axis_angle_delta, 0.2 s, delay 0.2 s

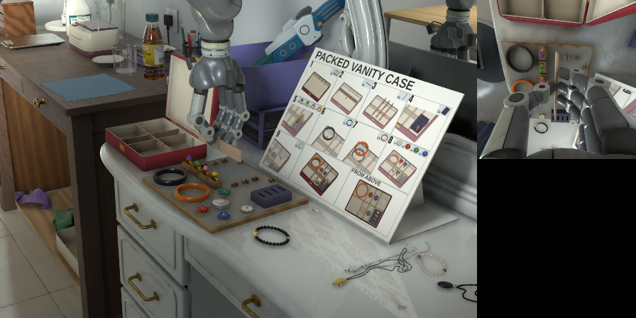R 629 195 108, 0 0 -100, 99 17 0, 0, tips 0 -12 175, 30 9 178, 0 10 178, -30 10 178. Camera 101 -1038 613, 39 83 -39, 91 -42 2

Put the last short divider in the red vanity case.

position: -1.5 1.6 0.2; rotation: 0.05 -0.08 1.00 10.0; thumb: 0.0 1.8 -0.9; index: 0.0 -1.0 -0.5; middle: 0.0 -1.0 -0.4; ring: 0.0 -0.8 -0.4
